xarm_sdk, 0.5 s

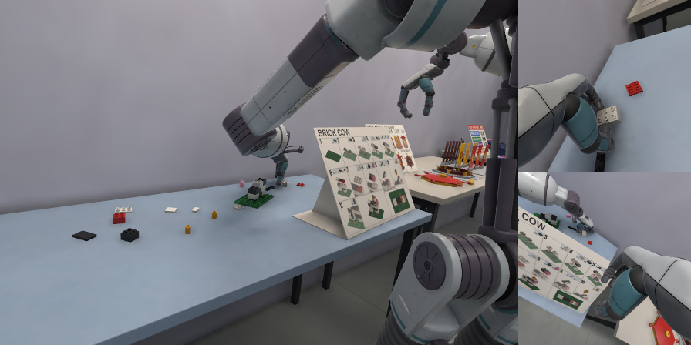R 594 -178 381, -17 -13 -98, 78 59 -22, 45, tips 21 26 153, 30 90 155, 5 91 154. L 827 262 7, 0 -1 -100, -98 20 -1, 18, tips 24 -30 133, 26 -82 135, 9 -54 92. Base. Camera -554 477 394, 97 -8 -24, -6 -99 9
right.set_servo_cartesian([593.6, -177.9, 381.2, -167.4, 0.2, 127.2])
right.set_gripper_position(318)
right.move_thumb(21.0, 25.6, 153.3)
right.move_index(30.1, 90.3, 154.5)
right.move_middle(5.5, 90.6, 154.3)
left.set_servo_cartesian([827.0, 261.6, 6.6, -179.6, -0.5, -101.3])
left.set_gripper_position(127)
left.move_thumb(24.3, -30.2, 133.4)
left.move_index(25.6, -82.4, 135.1)
left.move_middle(8.8, -54.1, 92.5)
base.move(0.0, 0.0, 0.0)

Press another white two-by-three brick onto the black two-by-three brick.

right.set_servo_cartesian([593.8, -177.9, 381.1, -167.4, 0.2, 127.2])
right.set_gripper_position(319)
right.move_thumb(21.3, 26.0, 153.3)
right.move_index(30.0, 90.1, 155.0)
right.move_middle(5.5, 90.5, 154.2)
left.set_servo_cartesian([827.3, 261.6, 7.9, -179.7, -0.5, -101.2])
left.set_gripper_position(0)
left.move_thumb(25.3, -44.7, 128.4)
left.move_index(27.9, -67.4, 128.8)
left.move_middle(8.8, -53.6, 89.0)
base.move(0.1, 0.0, 0.0)
